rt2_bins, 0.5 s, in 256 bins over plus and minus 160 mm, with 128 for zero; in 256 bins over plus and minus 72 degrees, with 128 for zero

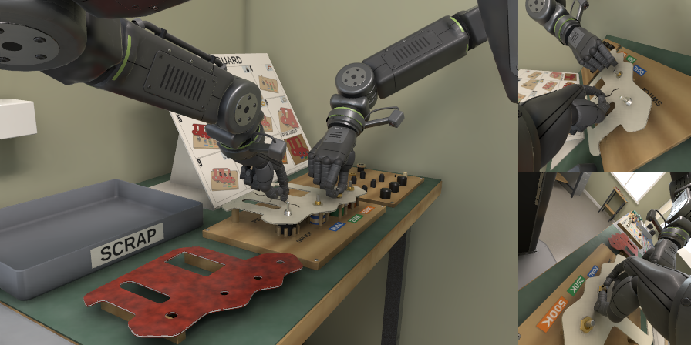R 448 -76 29, -2 5 -100, -39 92 5, 2, tips 15 29 90, 15 51 90, 6 37 57, -8 34 52, -17 33 47. L 474 59 35, 14 0 -99, -38 92 -5, 0, tips 27 -66 80, 24 -92 102, 5 -33 54, -8 -32 50, -19 -32 46. Base. Camera -68 461 273, 78 -57 -26, -59 -81 1

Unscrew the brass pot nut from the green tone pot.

0 128 129 127 128 128 149 241 127 121 131 127 134 131 128 128 129 128 128 129 128 128 129 128 128 128 128 128 128 254 128 128 128 128 128 128 128 128 128 128 128 128 128 128 128 128 128 128
